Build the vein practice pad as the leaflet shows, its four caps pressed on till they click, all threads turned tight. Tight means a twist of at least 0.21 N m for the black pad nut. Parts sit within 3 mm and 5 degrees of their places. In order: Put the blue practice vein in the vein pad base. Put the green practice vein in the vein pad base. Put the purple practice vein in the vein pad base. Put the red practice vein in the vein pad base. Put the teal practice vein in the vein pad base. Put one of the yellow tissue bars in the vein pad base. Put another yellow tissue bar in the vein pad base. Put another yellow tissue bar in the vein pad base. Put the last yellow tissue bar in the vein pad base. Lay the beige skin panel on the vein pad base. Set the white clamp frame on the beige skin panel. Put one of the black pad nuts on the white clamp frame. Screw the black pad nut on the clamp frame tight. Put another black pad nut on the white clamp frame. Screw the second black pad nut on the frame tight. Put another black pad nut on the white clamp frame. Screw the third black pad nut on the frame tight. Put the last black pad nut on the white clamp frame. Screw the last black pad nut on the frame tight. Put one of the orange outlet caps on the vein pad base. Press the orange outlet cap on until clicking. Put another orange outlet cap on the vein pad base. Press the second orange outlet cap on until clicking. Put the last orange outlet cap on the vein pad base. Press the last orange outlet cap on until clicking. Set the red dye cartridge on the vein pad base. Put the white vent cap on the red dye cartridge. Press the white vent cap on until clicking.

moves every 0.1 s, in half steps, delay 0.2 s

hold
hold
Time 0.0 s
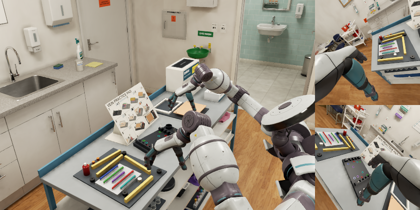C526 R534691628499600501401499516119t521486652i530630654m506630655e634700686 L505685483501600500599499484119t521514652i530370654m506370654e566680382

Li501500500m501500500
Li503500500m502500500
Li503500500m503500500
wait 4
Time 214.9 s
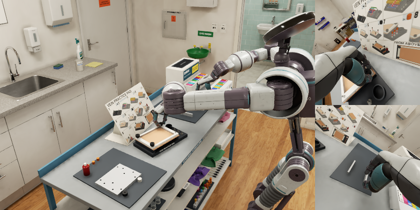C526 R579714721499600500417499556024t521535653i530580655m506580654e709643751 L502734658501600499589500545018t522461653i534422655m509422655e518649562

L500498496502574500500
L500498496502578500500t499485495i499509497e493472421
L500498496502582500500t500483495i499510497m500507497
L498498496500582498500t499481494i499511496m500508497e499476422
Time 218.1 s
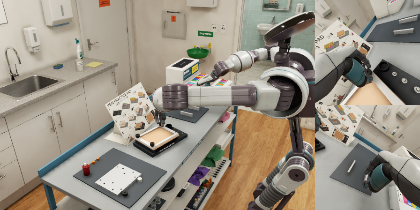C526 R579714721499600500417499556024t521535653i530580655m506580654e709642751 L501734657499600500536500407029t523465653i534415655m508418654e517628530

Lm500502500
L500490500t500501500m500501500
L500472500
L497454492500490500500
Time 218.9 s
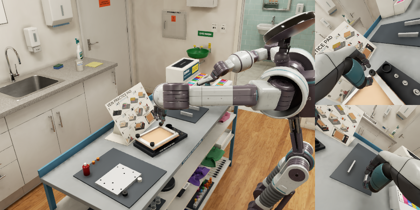C526 R580714721499600500417499556024t521535653i530580655m506580654e709642751 L500725654499600500546500411035t521470653i534414655m509414654e517626526

L467486401500460500500e519504417
L467492399500460500500e523506420
L467502399498458500500e523510426
L467498401498458500500e524508428
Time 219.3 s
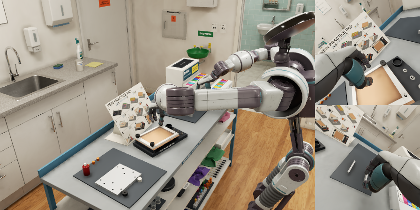C526 R579714721499600500417499556024t521535653i530580655m506580654e709642751 L494719636499600500569501427035t521470653i534414655m509414654e520624511

L467502401498460500500e524510434
L467502399500460500500e528508434
L467500399500460500500e530506436
L467498399498460500500e529506440
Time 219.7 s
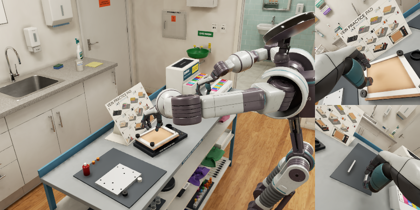C526 R580714721499600500417499556024t521535653i530580655m506580654e709643751 L488720616499600500587500450035t521470653i534414655m509414654e525627496

L467502399498460500500e529510446
L467502399498460500500e528508450
L465500399498460500500e530506450
L467504399498460500500e528508456
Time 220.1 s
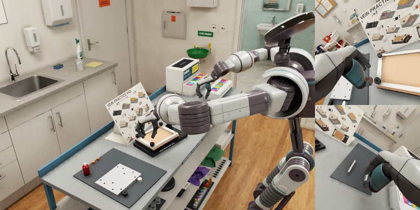C526 R580714721499600500417499556024t521535653i530580655m506580654e709643751 L481720595500600500597500476035t521470653i534414655m509414654e532628483

L467500399498460500500e530508454
L467500399498460500500e528508460
L467502399498458500500e527508462
L467500401498458500500e525506468
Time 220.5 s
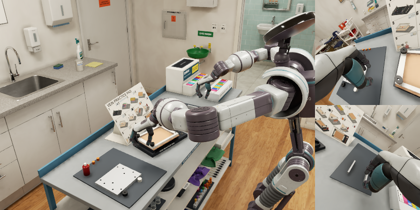C526 R580714721499600500417499556024t521535653i530580655m506580654e709643751 L474720575500600500600500504035t521470653i534414655m509414654e538630473

L467500399500460500500e525504470
L467502401500460500500
L467502399498460500500
L465496401498460500500
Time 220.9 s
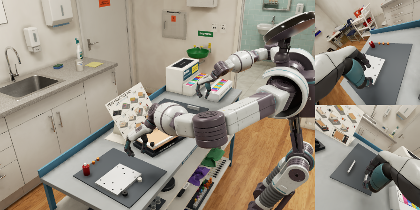C526 R579714721499600500417499556024t521535653i530580655m506580654e709642751 L469719557500600500596500529035t521470653i534414655m509414654e544631466

L465500399498460500500
L467510401500460500500e513502487
L468520403500460500500
L472538411498460500500
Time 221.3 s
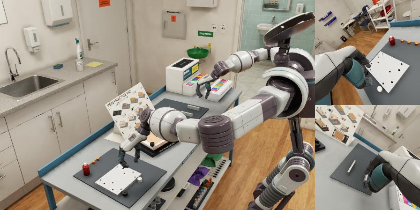C526 R580714721499600500417499556024t521535653i530580655m506580654e709643751 L461720534501600500582499558035t521470653i534414655m509414654e548633460

L476562426498458500500
L480572448498460500500
L487574471498460500500e464506539
L495566486498466500500e464506541
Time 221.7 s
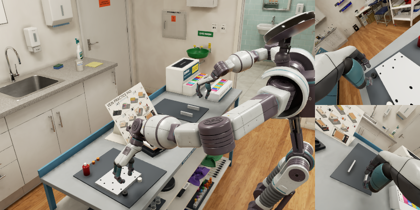C526 R580714721499600500417499556024t521535653i530580655m506580654e709642751 L456729517501600500562499579035t521470653i534414655m509414654e549634460

L498554496498476502500e471508536
L500534500500488502500
L502520500500496500500
hold
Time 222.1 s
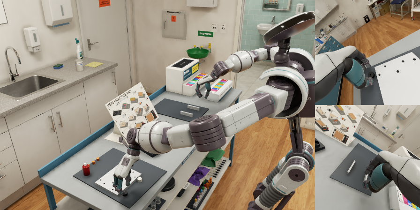C526 R579713721499600500417499556024t521535653i530580655m506580654e709643751 L454741514501600500544500590035t521470653i534414655m509414654e542636467

hold
hold
hold
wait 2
L500502500
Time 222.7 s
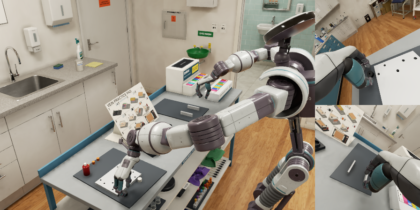C526 R579714721499600500417499556024t521535653i530580655m506580654e709642751 L455743514501600500544500590035t521470653i534414655m509414654e541637469

hold
L498502500
hold
hold
hold
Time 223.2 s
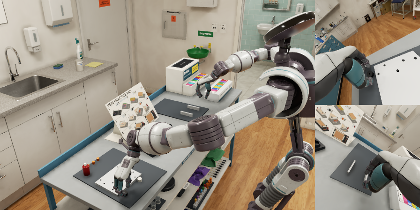C526 R579714721499600500417499556024t521535653i530580655m506580654e709642751 L454743514501600500544500590035t521470653i534414655m509414654e541637469

L502508500
L502516500
L500520500
L498518500
L500516500
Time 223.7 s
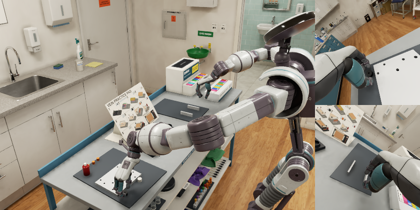C526 R580714721499600500417499556024t521535653i530580655m506580654e709642751 L455745514501600500544500590035t521470653i534414655m509414654e541637469

L500516500
hold
hold
hold
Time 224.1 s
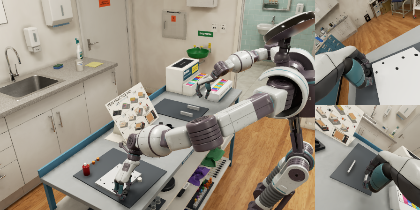C526 R579714721499600500417499556024t521535653i530580655m506580654e709642751 L454748514501600500544500590035t521470653i534414655m509414654e540638470

Lt500498500i500504499m500503500
Lt500495500i500506499m500507500
Lt500491500i500505500m500510500
Lt500491500i500503500m500505500
Lt500498500i500504500m500504500
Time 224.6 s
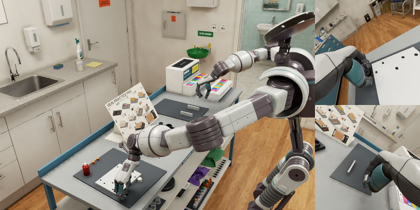C526 R579714721499600500417499556024t521535653i530580655m506580654e709642751 L454748514501600500544500590028t522467653i534419654m509419654e540638471

Lt500504500i500504500m499500500
Li500504500
Lt501489498i499502499m500504498
Lt502479495i499506498m500509496
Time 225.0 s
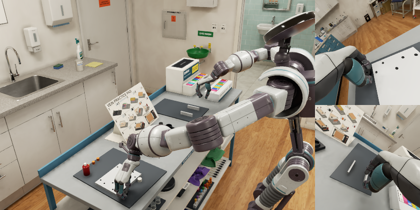C526 R580714721499600500417499556024t521535653i530580655m506580654e709642751 L454748514501600500544500590023t522466653i534423654m509422655e540638471

Lt501482496i499505498m500508497
Li499507498m499509497
hold
hold
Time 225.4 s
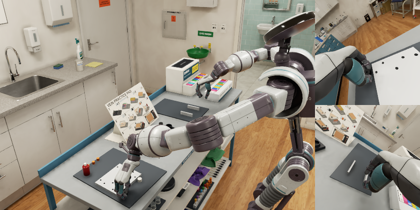C526 R579714721499600500417499556024t521535653i530580655m506580654e709642751 L454748514501600500544500590018t522462653i534423654m509423654e540638471

L500484500t500487496i499506498m500508497
L502464502t500488496m500507497
L504440504500506500500t500488497i499505498
L507426511500510500500e520478474
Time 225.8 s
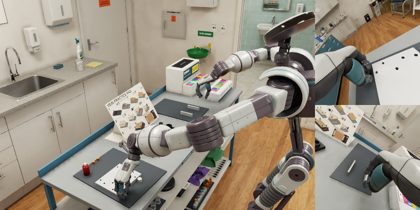C526 R579714721499600500417499556024t521535653i530580655m506580654e709642751 L454746514501600500544500590018t522462653i534423654m509423654e540638470

L519418530500514500500
L531420555500514500500t501486496
L545440578498516500500t501484495i499506498m500508496
L552462595500516498500t501482494i499507498m500509496e486488517
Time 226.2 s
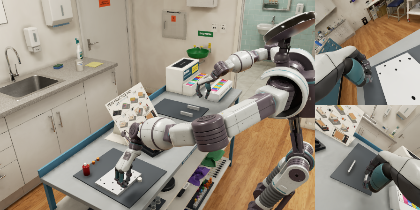C526 R580714721499600500417499556024t521535653i530580655m506580654e709643751 L457732518501600500550500587019t522462653i533424654m509423654e544635465

L559486602500516498500t501481494i499508498m499510496e477490528
L559494606500514498500t501481494m499511496e471490538
L561502604500514498500t501480494i499509497e468494541
L561502606500514498500t501481494e466494545
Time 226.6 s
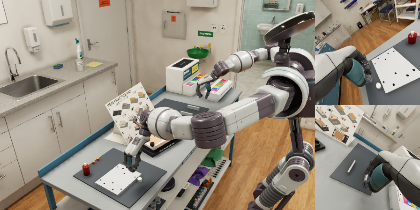C526 R579714721499600500417499556024t521535653i530580655m506580654e709643751 L468725537500600500559500581018t522461653i533423654m509423654e543632467

L561502604500516498500e466496549
L559500604500516500500t501484495i499507498m500510496e463494557
L559500604500514500500t500486496i499505498m500508496e463494561
L561502604500514498500t500488497i499504499m500508497e462496565
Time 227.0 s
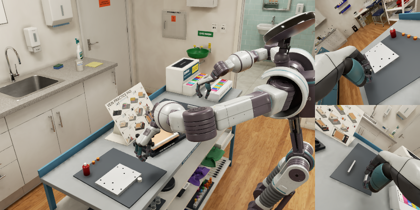C526 R579714721499600500417499556024t521535653i530580655m506580654e709643751 L480725558501600499567500574018t522462653i534424654m509423654e536631476

L561500604502516498500e464496569
L561500604502516498500t500487497i499505499e463496577
L561502604500514498500e463498583
L559500604500514498500e466498589
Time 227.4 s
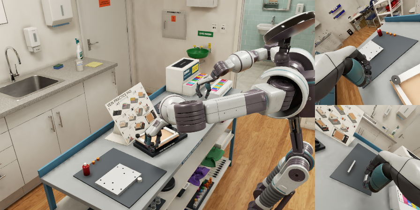C526 R579714721499600500417499556024t521535653i530580655m506580654e709642751 L492725578500600499575500566019t522462653i534423654m509423654e528630489

L559500604500516500500m499508497e468500592
L561500604500516500500t500488497e472500594
L563502602500514498500i499504499m499507497e473504598
L559496604502514498500t500489497e479500599
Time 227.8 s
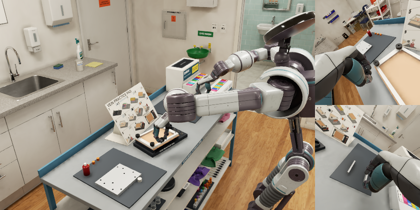C526 R579714721499600500417499556024t521535653i530580655m506580654e709642751 L504725599500600499581501558019t522462653i534423654m509423654e521630507

L559502602500516498500e483506601
L558500599500516500500e489506599
L554502591502516500500e494506592
L547508576502514500500e497506578
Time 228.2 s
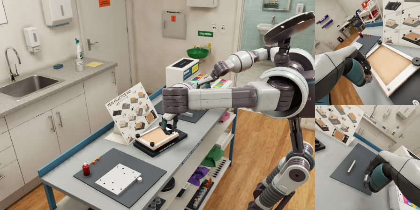C526 R579714721499600500417499556024t521535653i530580655m506580654e709643751 L516725620501600499587500549019t522462653i533423654m508423654e517631528

L532516551500510500500
L515520529500506500500
L505520510
L502510502502502498500
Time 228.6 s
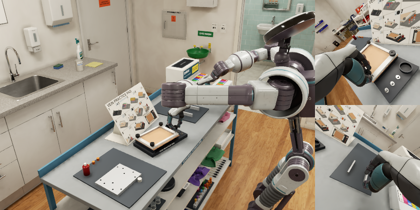C526 R580714721499600500417499556024t521535653i530580655m506580654e709642751 L524727634500600498591501542019t522462653i533423654m508423654e516632544

hold
hold
hold
hold
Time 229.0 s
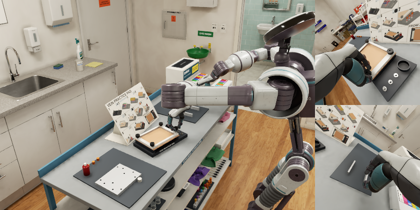C526 R579714721499600500417499556024t521535653i530580655m506580654e709642751 L525729634501600499591500541019t522462653i533423654m508423654e516634546

hold
hold
L498502498
L496506498
L496508498
